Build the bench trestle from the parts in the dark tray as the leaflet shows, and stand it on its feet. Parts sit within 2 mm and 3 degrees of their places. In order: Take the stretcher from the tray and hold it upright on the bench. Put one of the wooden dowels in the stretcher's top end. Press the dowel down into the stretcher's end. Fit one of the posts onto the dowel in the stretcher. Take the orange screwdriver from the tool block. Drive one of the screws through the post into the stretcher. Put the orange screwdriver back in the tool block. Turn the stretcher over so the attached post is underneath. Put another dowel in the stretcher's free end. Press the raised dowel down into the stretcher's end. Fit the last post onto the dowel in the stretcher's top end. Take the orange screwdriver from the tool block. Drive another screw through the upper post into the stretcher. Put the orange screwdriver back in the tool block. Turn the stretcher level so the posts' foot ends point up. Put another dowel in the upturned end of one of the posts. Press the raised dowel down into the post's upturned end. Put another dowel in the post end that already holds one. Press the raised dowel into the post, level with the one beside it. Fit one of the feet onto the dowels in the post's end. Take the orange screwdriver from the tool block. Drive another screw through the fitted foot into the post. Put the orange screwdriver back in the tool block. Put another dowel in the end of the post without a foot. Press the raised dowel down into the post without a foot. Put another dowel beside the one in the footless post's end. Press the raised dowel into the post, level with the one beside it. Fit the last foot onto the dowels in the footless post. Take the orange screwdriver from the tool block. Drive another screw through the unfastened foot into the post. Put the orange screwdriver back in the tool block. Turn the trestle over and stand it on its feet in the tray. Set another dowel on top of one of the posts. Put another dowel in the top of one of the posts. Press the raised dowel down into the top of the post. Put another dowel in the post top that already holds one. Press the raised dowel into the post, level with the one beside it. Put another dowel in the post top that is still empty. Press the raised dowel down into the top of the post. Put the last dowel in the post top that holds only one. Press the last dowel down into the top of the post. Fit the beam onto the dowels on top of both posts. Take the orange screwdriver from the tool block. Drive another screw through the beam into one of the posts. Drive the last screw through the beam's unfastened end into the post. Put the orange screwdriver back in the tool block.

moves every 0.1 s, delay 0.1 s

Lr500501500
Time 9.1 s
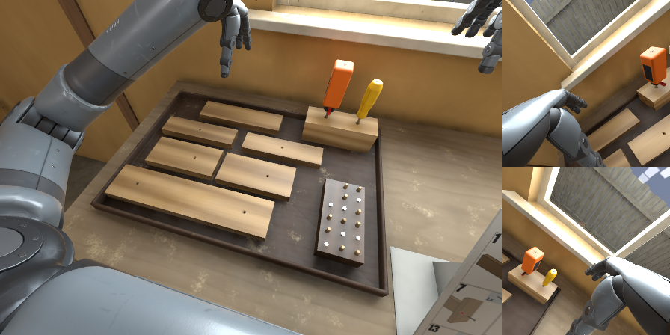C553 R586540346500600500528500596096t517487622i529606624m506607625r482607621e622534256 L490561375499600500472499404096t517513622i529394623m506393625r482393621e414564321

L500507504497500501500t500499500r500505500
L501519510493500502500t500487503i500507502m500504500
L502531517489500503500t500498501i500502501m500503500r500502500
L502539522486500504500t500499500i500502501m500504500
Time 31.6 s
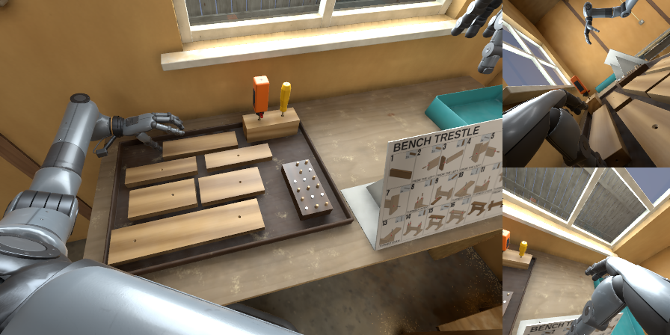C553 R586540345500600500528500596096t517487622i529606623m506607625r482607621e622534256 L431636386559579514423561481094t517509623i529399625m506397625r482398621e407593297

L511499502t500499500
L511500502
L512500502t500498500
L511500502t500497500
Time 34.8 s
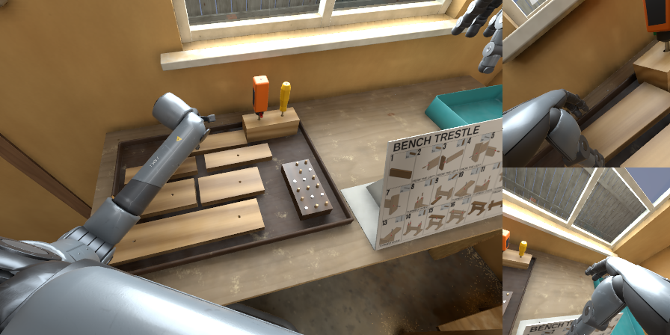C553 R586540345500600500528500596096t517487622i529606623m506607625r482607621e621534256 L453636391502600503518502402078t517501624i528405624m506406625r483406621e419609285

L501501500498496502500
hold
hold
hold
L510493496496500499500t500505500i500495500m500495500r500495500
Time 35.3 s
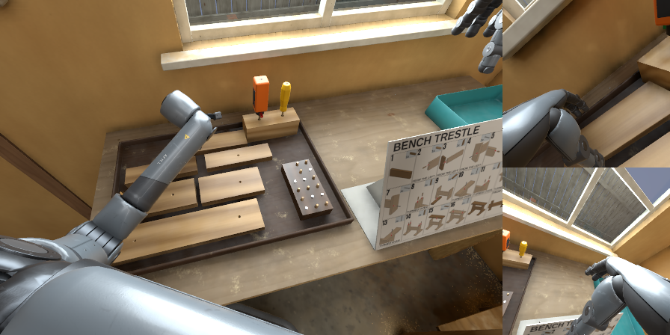C553 R586540345500600500528500596096t517487622i529606623m506607625r482607621e622534256 L453636391500600500523500403078t517501624i528406624m506406625r483406621e422609288

L521485491491500497500t500508500i501492500m500491500r499492500
L530479488488500497500
L535476486485500497500m500496500
L539476485483500496500
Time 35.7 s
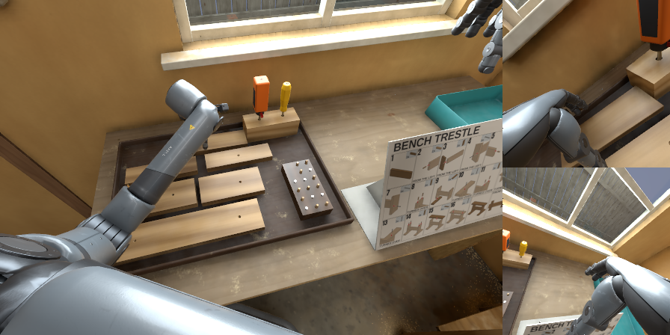C553 R586540345500600500528500596096t517487622i529606623m506607625r482607621e622534256 L459632388503600492524491403091t516507624i529399624m506400625r483400621e427608292

L539480484483500496500
L540493484483499496500
L538507484483499496500
L530512488487500497500
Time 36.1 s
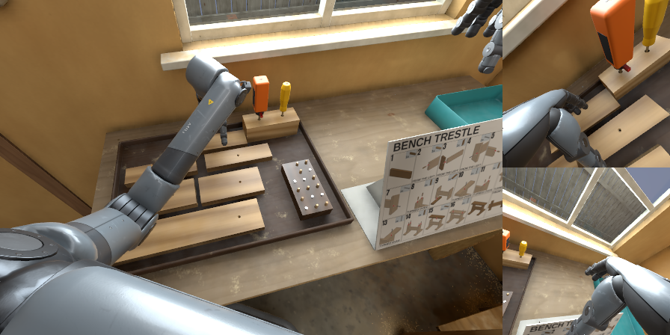C553 R586540345500600500528500596096t517487622i529606623m506607625r482607621e621534256 L478624380509593465523464410094t517508623i529398624m506397625r482398621e439605302

L519510492492500498500
L509506496496500499500
L504503498498500499500
L501501499
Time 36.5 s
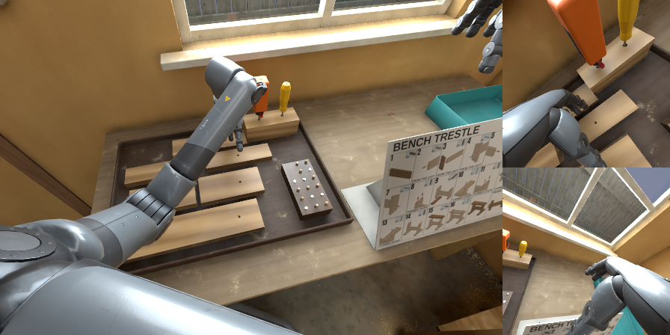C553 R586540345500600500528500596096t517487622i529606623m506607625r482607621e621534256 L487628375512587453522451415094t517508623i529398624m506397625r482398621e446604303

hold
L500500500
hold
hold
L499505500
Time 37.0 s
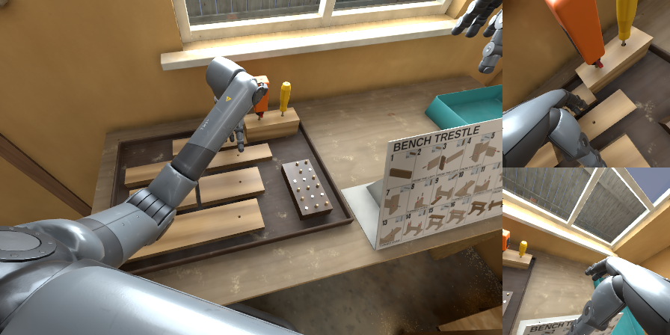C553 R586540345500600500528500596096t517487622i529606623m506607625r482607621e621534256 L488628375513587452522451416094t517508623i529398624m506397625r482398621e447604303

L499511500500501500500
L499514500e495501498
L499514500
L499512500500500500500
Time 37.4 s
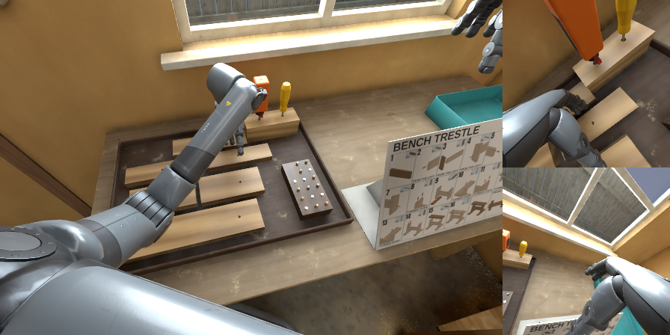C553 R586540345500600500528500596096t517487622i529606623m506607625r482607621e621534256 L487633375512587452521450416094t517508623i529398624m506397625r482398621e446605303

L499510500
L500507500
L500505499
L501503497
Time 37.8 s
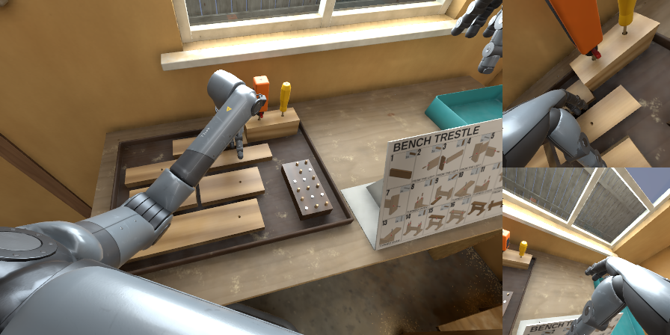C553 R586540345500600500528500596096t517487622i529606623m506607625r482607621e622534256 L487636375512587452521450416093t517508623i529398624m506399625r482398621e445606302

L501502496
L501501495
L501501494m500499500
L502500492
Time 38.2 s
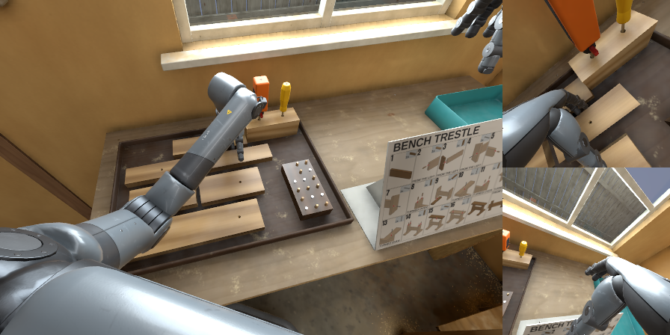C553 R586540345500600500528500596096t517487622i529606623m506607625r482607621e622534256 L488637374512587452521451416094t517508623i529398624m506397625r482398621e445607300

L502499492
L501499495
L500498499
L500491501m500501500
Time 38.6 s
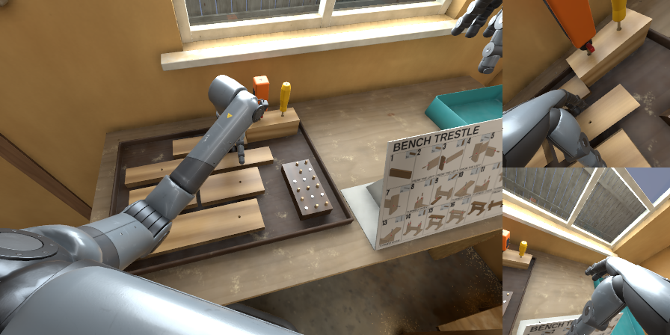C553 R586540345500600500528500596096t517487622i529606623m506607625r482607621e622534256 L488637371512587452521451416095t517508623i529397624m506397625r482398621e445608299

L499481502
L499470501
L500461501e498489515
L500457502e475476526
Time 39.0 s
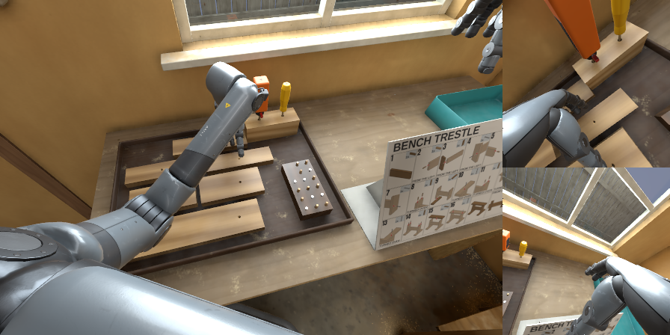C553 R586540345500600500528500596096t517487622i529606623m506607625r482607621e622534256 L488627372512587452521451416094t517508623i529398624m506397625r482398621e445606301

L500459502e461466531
L498476500e473476520
L499491500e490491507
hold
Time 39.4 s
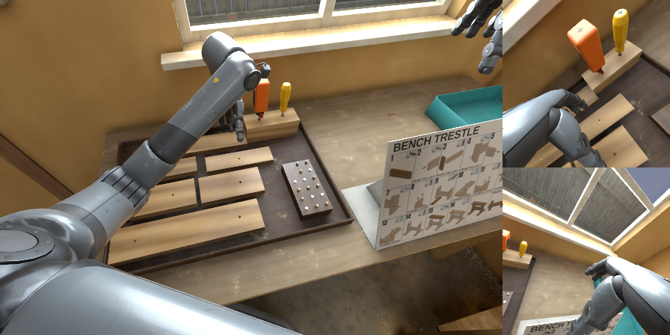C553 R586540345500600500528500596096t517487622i529606623m506607625r482607621e622534256 L488614372512587452521451416094t517508623i529398624m506397625r482398621e435596311

hold
L489506508e486493502
L476513516e473485504
L465515524e471483504
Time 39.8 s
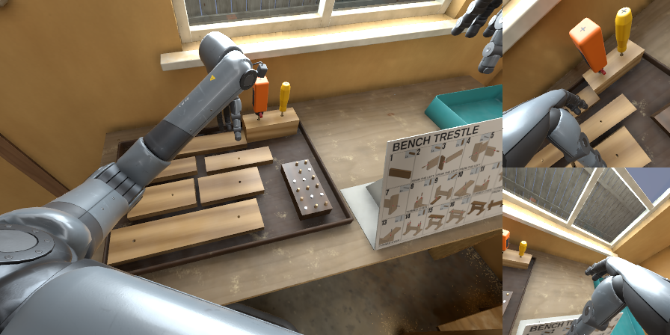C553 R586540346500600500528500596096t517487622i529606623m506607625r482607621e621534256 L485615375512587452521450416094t517508623i529398624m506397625r482398621e431594312

L460516528e479487502
L459519529500501499500
L463521527
L472518519
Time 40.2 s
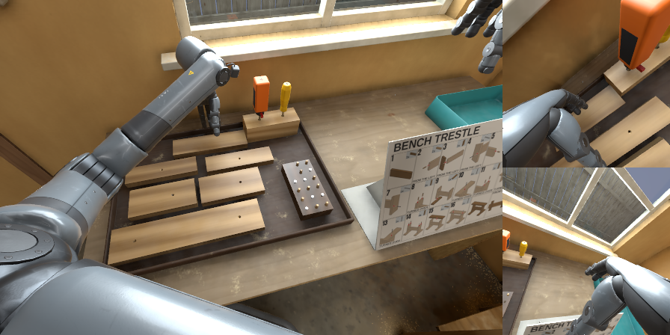C553 R586540345500600500528500596096t517487622i529606623m506607625r482607621e622534256 L469623386512586451520449416094t517508623i529398624m506397625r482398621e423588313

L482513512
L490508506
L496504503501500501500
L499501501
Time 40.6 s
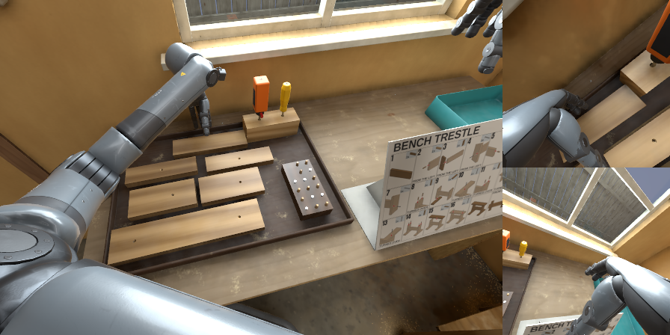C553 R586540345500600500528500596096t517487622i529606623m506607625r482607621e622534256 L461628391512586451520450416094t517508623i529398624m506397625r482398621e421587313

hold
hold
hold
L500505500
L501511500500501500500
